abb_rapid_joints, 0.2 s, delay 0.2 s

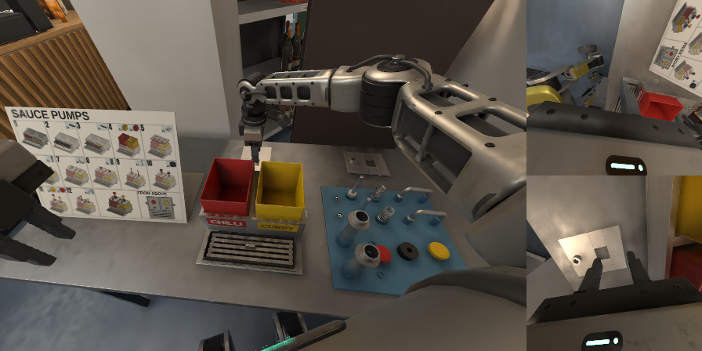R joints 86 19 -103 58 -85 76 152, 565 -138 846, 0 0 -100, -93 38 0, 45. L joints 116 62 -95 138 -68 93 -37, 280 200 1032, 0 0 -100, 92 -38 0, 22. Torso joints 395. Base. Head -17 49. Camera 115 -23 1266, 63 -19 -75, -29 -96 0
T_ROB_R: MoveAbsJ [86.1,18.7,-103.4,58.3,-85.4,76.0,151.7], vmax, fine, tool0;
T_ROB_R: g_MoveTo 44.6;
T_ROB_L: MoveAbsJ [115.8,61.6,-94.6,137.6,-68.2,93.2,-36.5], vmax, fine, tool0;
T_ROB_L: g_MoveTo 22.1;
Set_torso [395.4];
Set_base [0.0,0.0,0.0];
Set_head [-17.1,48.7];

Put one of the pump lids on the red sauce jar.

T_ROB_R: MoveAbsJ [83.8,16.5,-103.7,55.0,-86.0,74.3,150.8], vmax, fine, tool0;
